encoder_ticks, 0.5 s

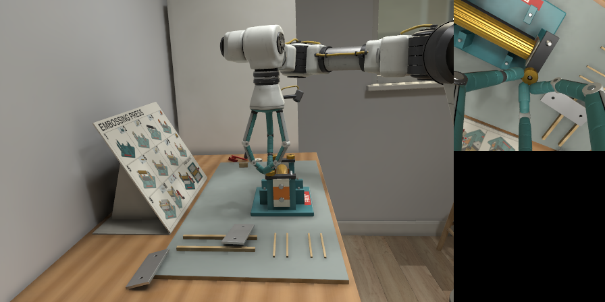R joints 96 52 -83 114 -88 97 164, 453 -163 119, 1 0 -100, 20 98 0, 14, tips 0 -14 198, -8 11 192, -13 -1 197. Torso joints 277. Base. Camera 556 721 379, -1 -97 -23, -100 2 -6
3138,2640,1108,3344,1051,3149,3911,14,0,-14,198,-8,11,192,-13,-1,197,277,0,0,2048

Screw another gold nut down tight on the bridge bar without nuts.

3138,2639,1108,3346,1053,3148,3915,16,0,-19,199,14,12,198,-18,6,199,277,0,0,2048
